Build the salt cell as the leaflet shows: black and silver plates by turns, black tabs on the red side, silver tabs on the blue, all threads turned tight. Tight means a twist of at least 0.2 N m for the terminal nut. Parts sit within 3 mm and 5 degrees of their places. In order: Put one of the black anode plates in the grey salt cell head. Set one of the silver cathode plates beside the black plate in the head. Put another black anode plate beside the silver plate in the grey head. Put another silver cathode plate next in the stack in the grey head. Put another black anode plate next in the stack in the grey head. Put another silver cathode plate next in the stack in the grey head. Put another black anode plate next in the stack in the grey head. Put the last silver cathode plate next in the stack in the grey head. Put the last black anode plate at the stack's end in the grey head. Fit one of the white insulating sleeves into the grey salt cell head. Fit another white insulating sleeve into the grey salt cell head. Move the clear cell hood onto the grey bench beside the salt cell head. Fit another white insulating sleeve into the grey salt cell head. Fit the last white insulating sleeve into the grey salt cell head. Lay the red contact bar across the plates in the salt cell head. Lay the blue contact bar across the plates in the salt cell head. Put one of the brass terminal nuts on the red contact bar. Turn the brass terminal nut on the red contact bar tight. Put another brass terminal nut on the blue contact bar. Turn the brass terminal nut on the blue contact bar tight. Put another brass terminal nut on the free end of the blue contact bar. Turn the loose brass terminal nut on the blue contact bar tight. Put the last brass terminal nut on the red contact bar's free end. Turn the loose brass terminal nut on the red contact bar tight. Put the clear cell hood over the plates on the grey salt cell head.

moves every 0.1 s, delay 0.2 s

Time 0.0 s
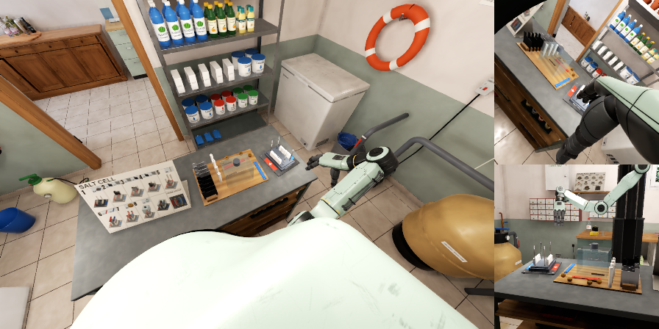C555 R583670346500600500433500574115t519487648i527625649m505626650r484626645e544642279

hold
R500497500
R500490500e500491500
R500484500e500483500
R500483499e499481499
R499488499e499487499
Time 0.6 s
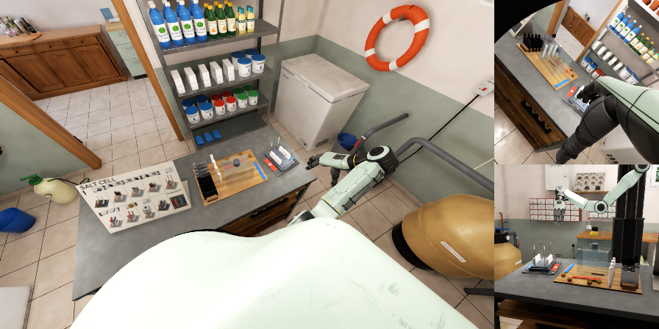C555 R583669347500600500433500574115t519487648i527625649m505626650r484626645e544642279

hold
hold
hold
hold
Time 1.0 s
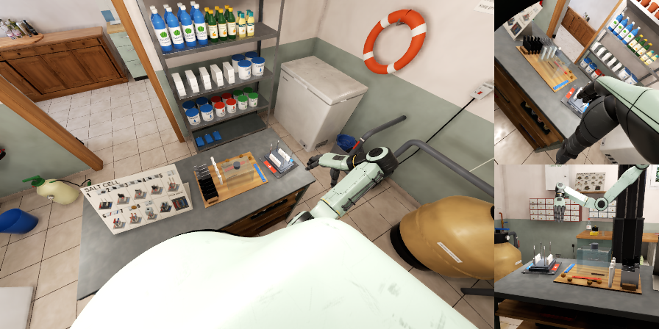C555 R583670346500600500433500574115t519487648i527625649m505626650r484626645e544642279

hold
B498500500
B490500500
B480500500
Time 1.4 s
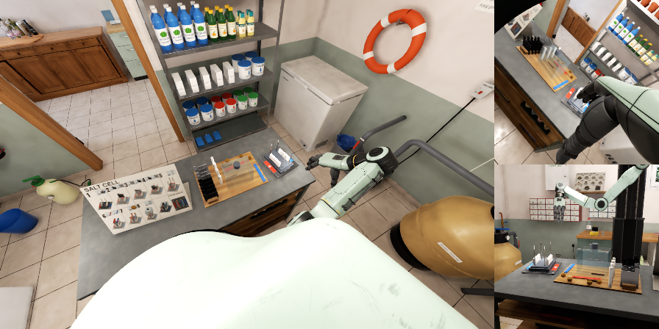C555 R583670346500600500433500574115t519487648i527625649m505626650r484626645e544642278

B475500500
B481500500
B492500501
B499500504
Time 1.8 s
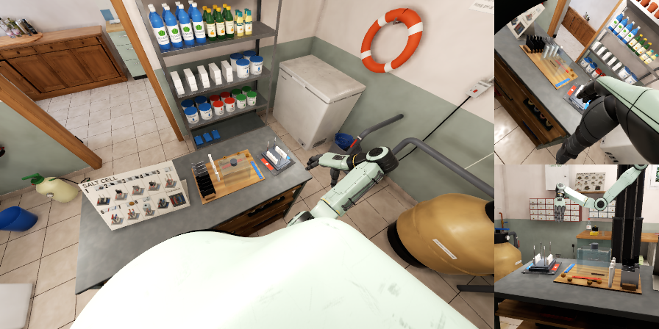C555 R583670347500600500433500574115t519487648i527625649m505626650r484626645e542642280

B501500509
B501500515
B500500521
B499500525
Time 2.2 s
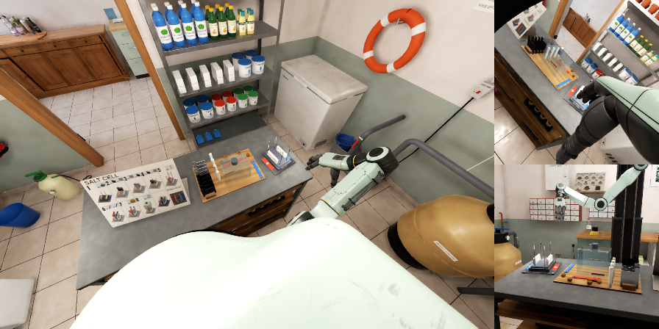C555 R584670346500600500433500574115t519487648i527625649m505626650r484626645e545642277

B500500530
R498500502 B500500535
B500500540
B500500544
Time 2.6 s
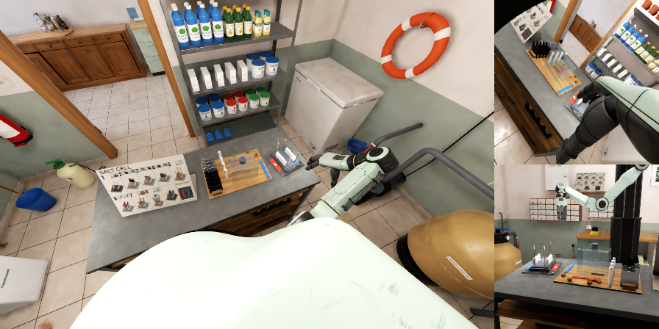C555 R583670347500600500433500574115t519487648i527625649m505626650r484626645e543642279

B500500548
B500500551
R499500500 B500500554
B500500558
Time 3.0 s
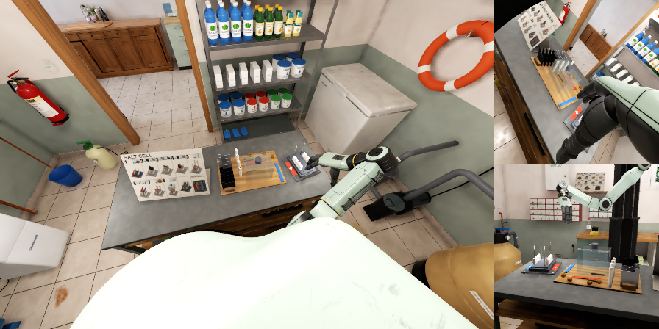C555 R583670347500600500433500574115t519487648i527625649m505626650r484626645e543642279

B500500561
B500500563
R500499499 B500500565
B500500567
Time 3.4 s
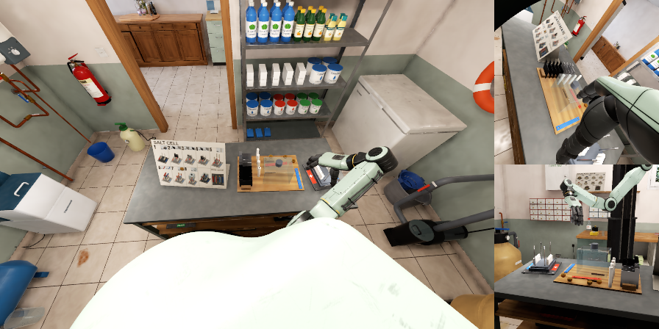C555 R583670347500600500433500574115t519487648i527625649m505626650r484626645e543642278

B500500568
B500500568
B500500568
B500500569
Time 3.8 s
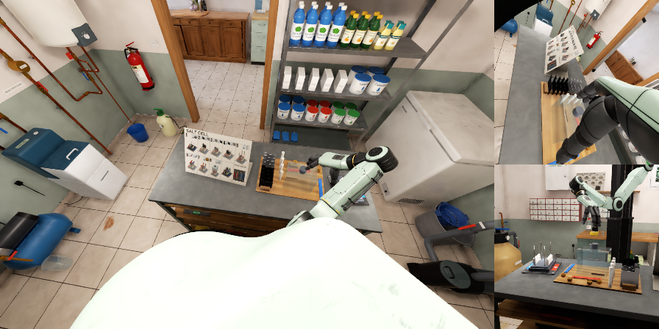C555 R583670347500600500433500574115t519487648i527625649m505626650r484626645e543642279

B500500569
B500500567
B500500566
B500500564
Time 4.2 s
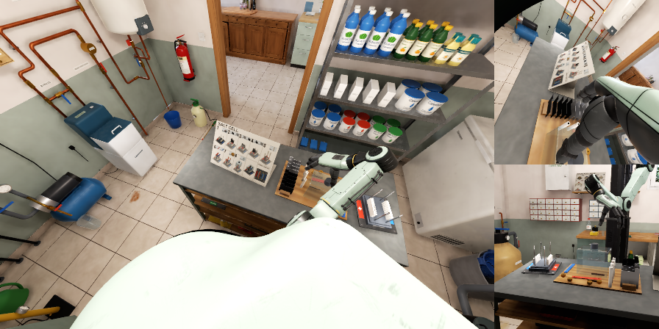C555 R583670347500600500433500574115t519487648i527625649m505626650r484626645e545642278

B500500563
B500500560
B500500557
B500500553
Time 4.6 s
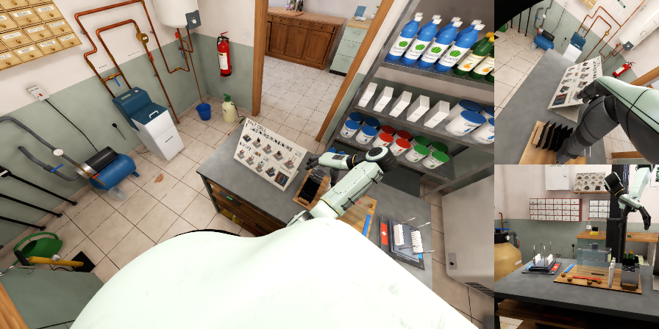C555 R583670347500600500433500574115t519487648i527625649m505626650r484626645e545642278

B500500550
B500500546
B500500542
B500500538
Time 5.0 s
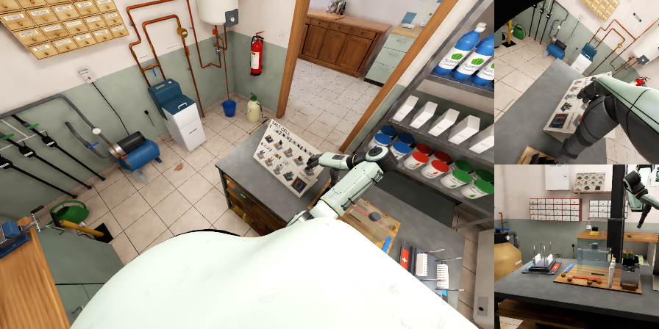C555 R583670347500600500433500574115t519487648i527625649m505626650r484626645e544642279

R500500499 B500500533
B500500528
R501500499 B500500523
B500500518
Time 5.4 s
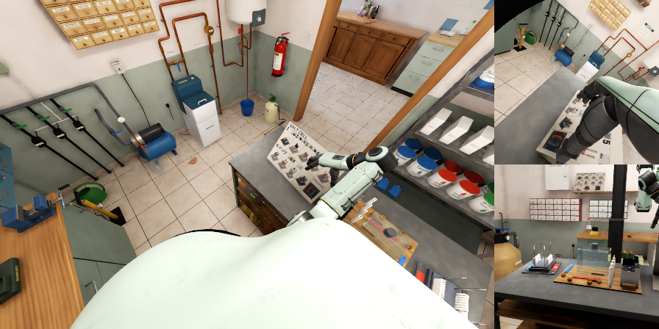C555 R583670347500600500433500574115t519487648i527625649m505626650r484626645e544642278

B500500513
B500500507
B499500502
B493500500
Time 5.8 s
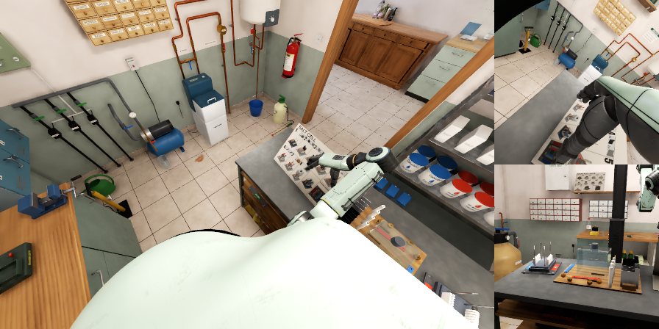C555 R583670347500600500433500574115t519487648i527625649m505626650r484626645e544642278

R501499499 B483500500
R502499498 B473500500
B464500500
B455500500
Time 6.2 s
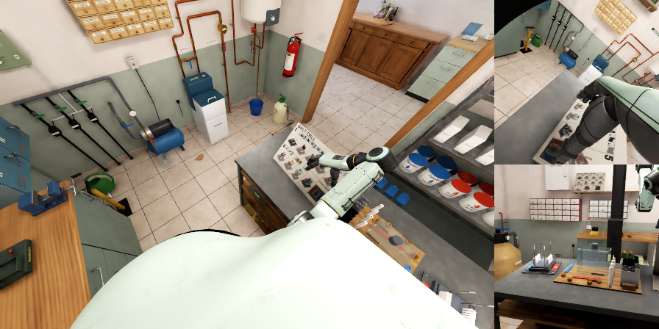C555 R584670346500600500433501574115t519487648i527625649m505626650r484626645e544642278

B449500500
B445500500
B443500500
B442500500
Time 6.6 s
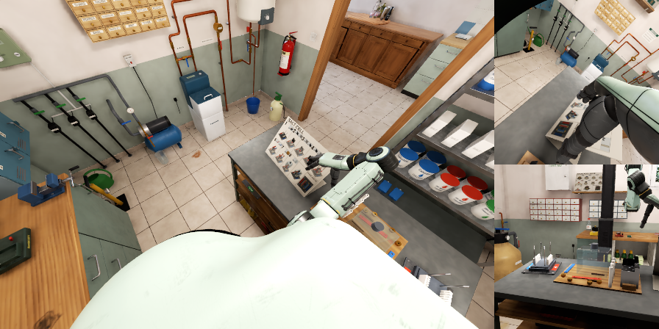C555 R583670347500600500433500574115t519487648i527625649m505626650r484626645e542642281

B444500501
B448500501
B453500500
B460500500
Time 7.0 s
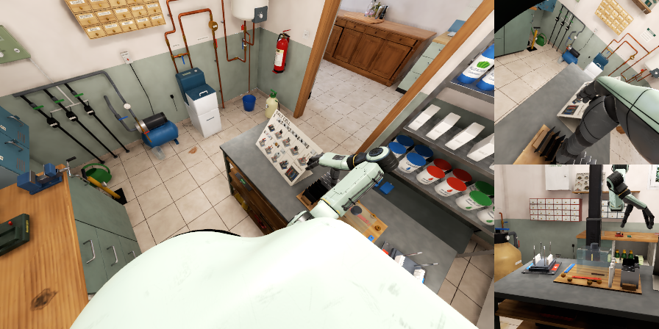C555 R583670347500600500433500574115t519487648i527625649m505626650r484626645e543642279

B469500500
B479500500
B490500500
B498500499
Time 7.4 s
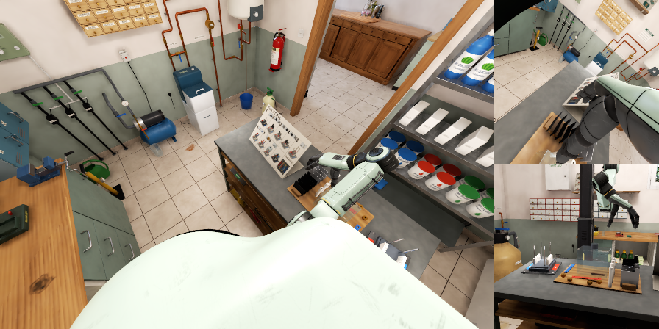C555 R583670347500600500433500574115t519487648i527625649m505626650r484626645e543642279

B500500495
B500500489
B500500483
B500500478
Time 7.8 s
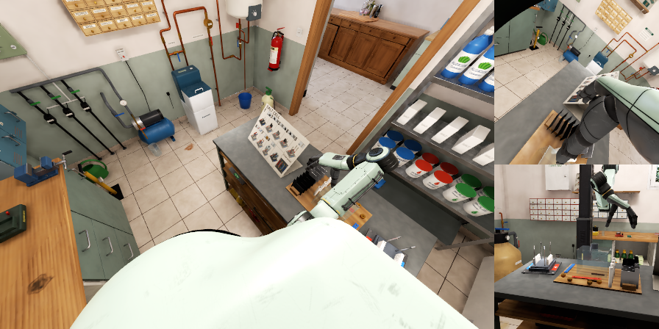C555 R583670346500600500433500574115t519487648i527625649m505626650r484626645e544642278

B500500474
R500500500 B501500469
B501500464
B500500459
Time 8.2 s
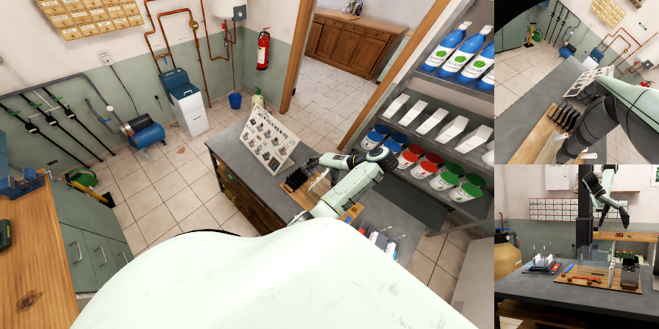C555 R583670347500600500433500574115t519487648i527625649m505626650r484626645e544642279

R501500499 B500500455
B500500452
B500500448
B500500445
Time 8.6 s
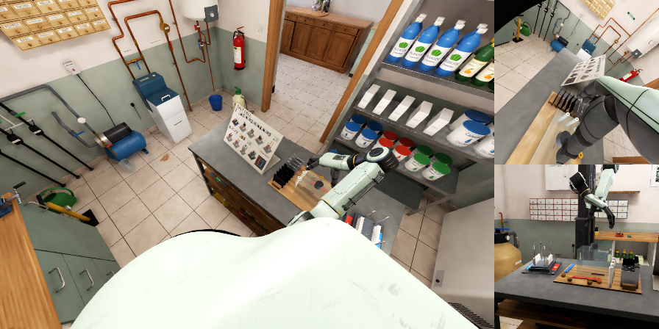C555 R583670346500600500433500574115t519487648i527625649m505626650r484626645e543642279

B500500442
B500500439
R501500499 B500500437
B500500435
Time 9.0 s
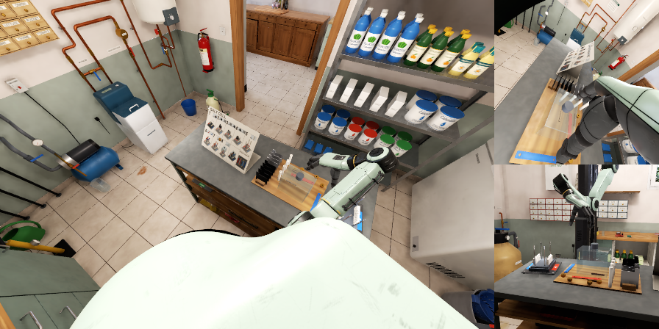C555 R584670346500600500433500574115t519487648i527625649m505626650r484626645e544642278

B500500433
B500500432
B500500431
B500500431
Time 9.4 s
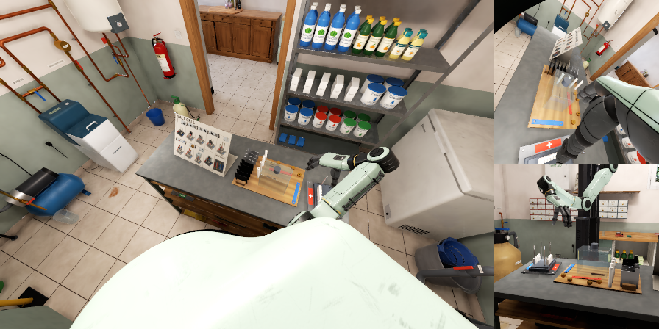C555 R584670346500600500433500574115t519487648i527625649m505626650r484626645e544642278

B500500431
B500500432
B500500433
B500500434
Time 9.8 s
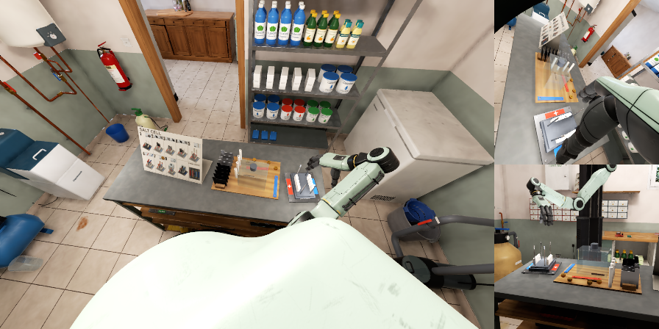C555 R584670346500600500433500574115t519487648i527625649m505626650r484626645e542642279

B500500436
B500500438
B500500440
B500500443
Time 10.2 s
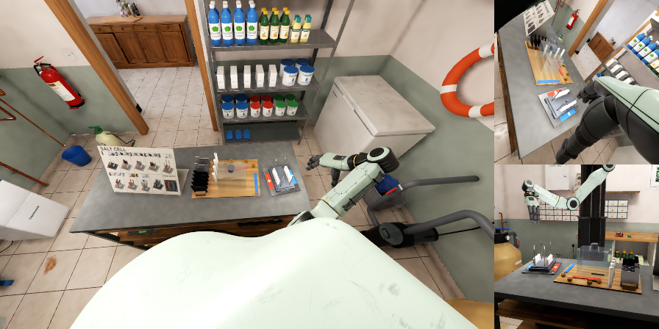C555 R584670346500600500433500574115t519487648i527625649m505626650r484626645e544642278

B500500446
B500500449
B500500453
B500500457
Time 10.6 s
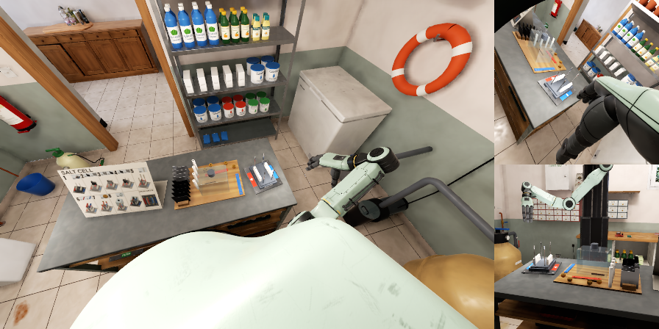C555 R584670346500600500433500574115t519487648i527625649m505626650r484626645e543642279

R499499500 B500500462
B500500467
B500500471
R499500500 B500500476
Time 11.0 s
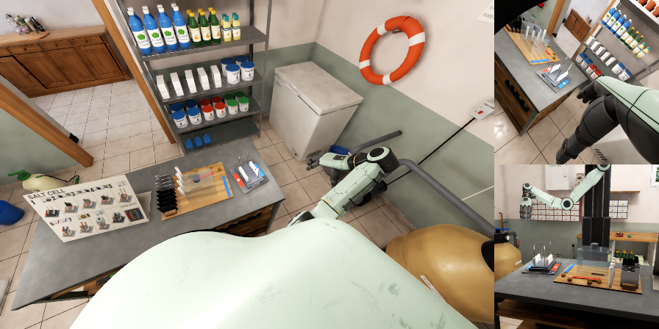C555 R583670346500600500433500574115t519487648i527625649m505626650r484626645e544642278

B500500481
B500500486
R499500501 B500500492
hold
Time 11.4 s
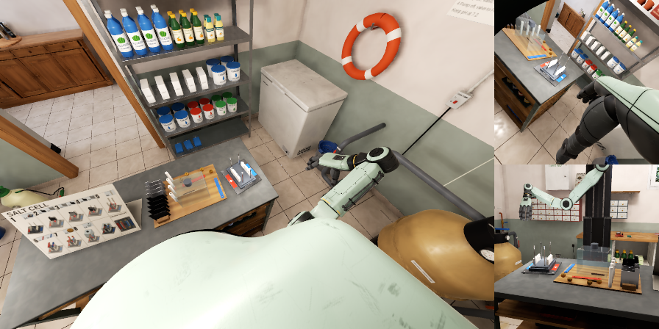C555 R583670346500600500433500574115t519487648i527625649m505626650r484626645e544642278

hold
hold
Rm500499500
Ri498500500m500482500r500490501
Ri495500500m500452485r500456495
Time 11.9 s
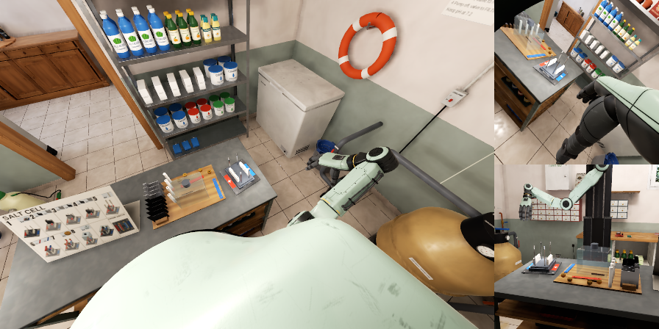C555 R583670347500600500433500574115t519487648i527625649m505626650r484626645e544642279

Ri493500499m502435458r502427464
Rm503448444r503437441
Rm503475456r503468446
Rr501493471
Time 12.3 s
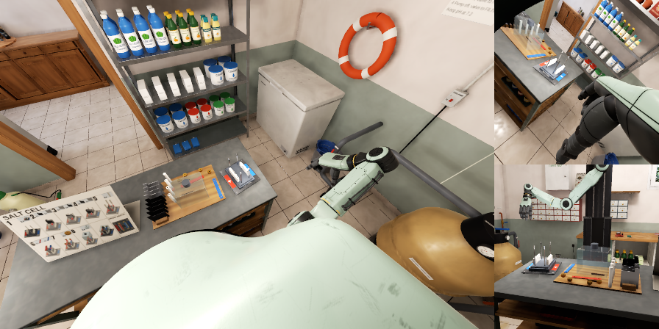C555 R583670347500600500433500574086t519487648i521625648m507559612r485554613e544642279

Rm500499493r500498490
Rr500500494
hold
hold
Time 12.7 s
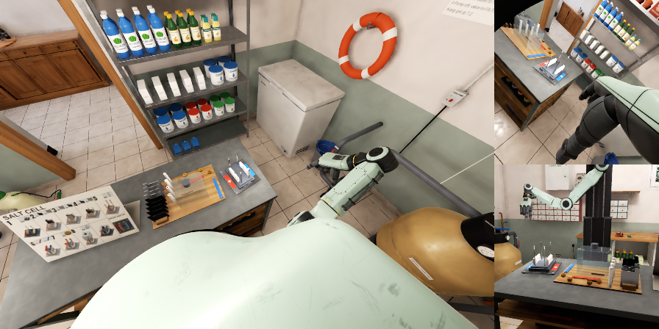C555 R583670347500600500433500574083t520487647i520625648m508553590r486547582e544642279

hold
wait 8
R493500498507499496500t500502501i499492502
R485501497512498492500t500505501i499489502
R472502496511496492500t500508501
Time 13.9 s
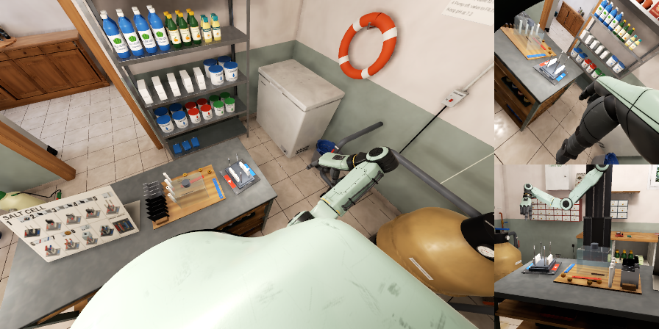C555 R582670346502600504432499573082t520487648i520624649m508553589r486548580e542644277

R461503496509494494500t500510501i500494500
R454504497507493496500t500503501i500497501r500500499
R451504498505492498500t500511503i501487502m500500497r500500497
R449504498503491499500t500496500i501500500m500499500r500500499
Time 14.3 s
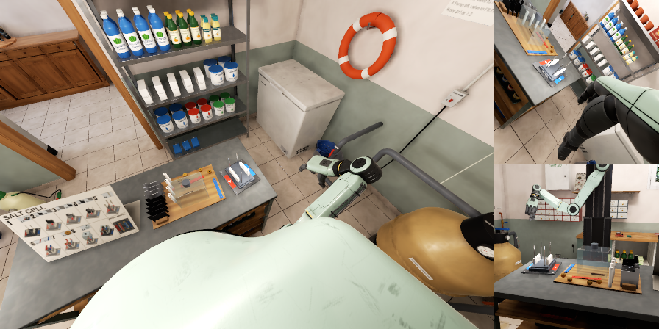C555 R567671346512597519426495567068t520496649i519613650m508553589r486548580e528656270

R448504498502491499500t500498499i500502499m500500501r500500501
R448504498502491499500m500500502
R447504497502491500500t500500498
R447504498502492500500t500502500
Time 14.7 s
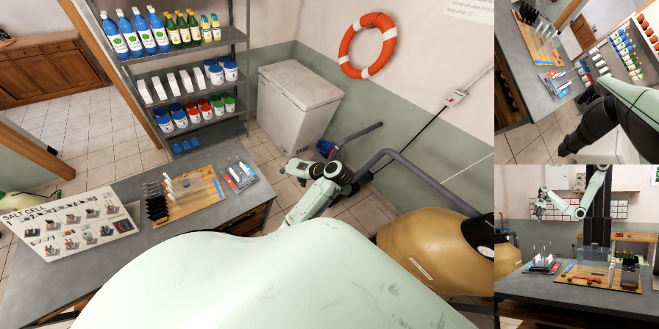C555 R544672345512596525418495557067t520496649i520612650m508553589r486548580e515662264

R448504498502492501500t500504500
R449504498501491501500t500511502i501488501m500500498r500500498
R449504498501491501500t500500499i500501500m500499500r500500499
R448504499501491501500t500501500i500499500m500499500
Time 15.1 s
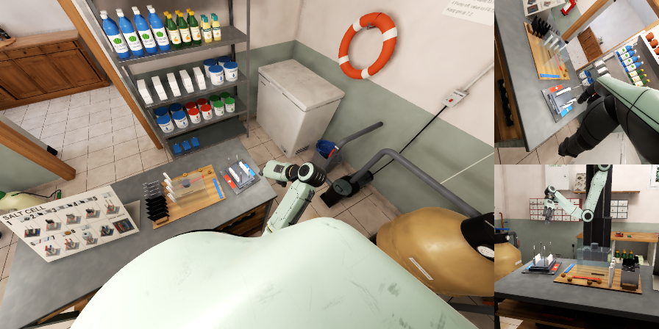C555 R521674344509595529411494546062t520500649i520610650m508553589r486548580e504666259

R448504498501491500500t500496499i500507499m500500501r500500501
R448504498501492500500
R448504499501492501500
R448504498500491501500
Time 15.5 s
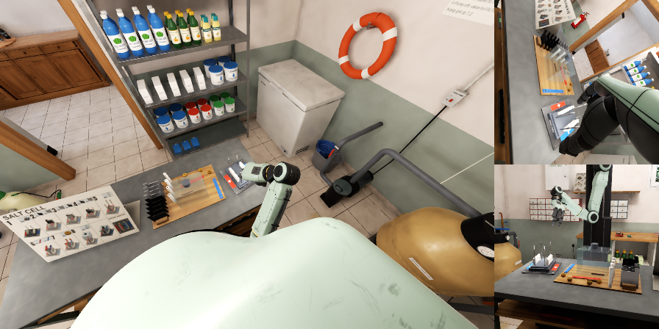C555 R497676343506595531406495534063t520500649i520612650m508552589r486548579e496668253

R448503498501491501500
R448504498501491501500
R448504499501491501500
R448503499501492501500
